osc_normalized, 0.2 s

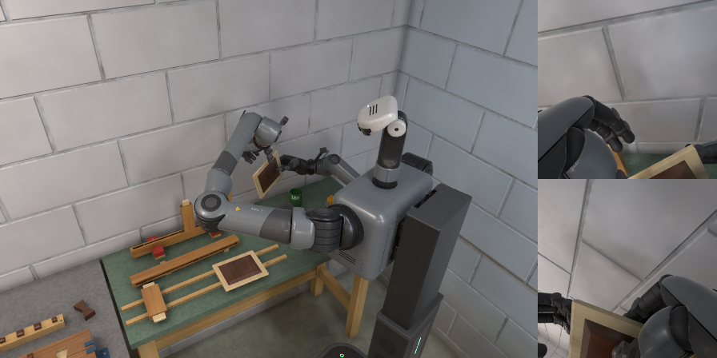R 543 -82 297, 1 100 10, 100 -1 0, 6, tips 17 35 123, 24 57 125, 6 57 124, -14 58 120. L 544 -8 378, 1 -39 -92, -98 -16 6, 49, tips 16 -14 124, 27 -80 125, 6 -80 125, -16 -80 121. Base. Camera -375 874 1180, 58 -58 -58, -71 -71 0

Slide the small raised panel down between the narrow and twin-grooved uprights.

[0.000, 0.000, 0.000, 0.000, 0.000, 0.000, 1.00, 0.000, 0.000, 0.000, 0.000, 0.000, 0.000, 0.000, 0.000, 0.000, 0.000, 0.000, 0.000, -0.029, -0.047, -0.012, 0.129, -0.083, -0.096, -0.03, 0.000, 0.000, 0.000, 0.000, 0.000, 0.000, 0.000, 0.000, 0.000, 0.000, 0.000, 0.000, 0.000, 0.000, 0.000]
